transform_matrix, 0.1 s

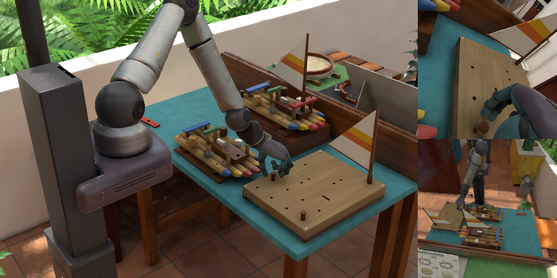R 523 -52 76, -1 0 -100, 86 -51 -1, 33, tips 15 23 124, 23 70 125, 6 71 125, -10 40 66, -22 39 59. Base. Camera -421 -1022 986, 51 70 -50, 80 -60 -3
matrix: 0.509 0.861 -0.005 0.523 0.861 -0.509 0.001 -0.052 -0.002 -0.005 -1.000 0.076; gripper: 0.033; thumb: 0.015 0.023 0.124; index: 0.023 0.070 0.125; middle: 0.006 0.071 0.125; ring: -0.010 0.040 0.066; little: -0.022 0.039 0.059
base: 0.000 0.000 0.000

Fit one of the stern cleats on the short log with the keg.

matrix: 0.508 0.862 -0.004 0.523 0.862 -0.508 0.000 -0.051 -0.002 -0.003 -1.000 0.066; ring: -0.010 0.040 0.065; little: -0.021 0.039 0.059
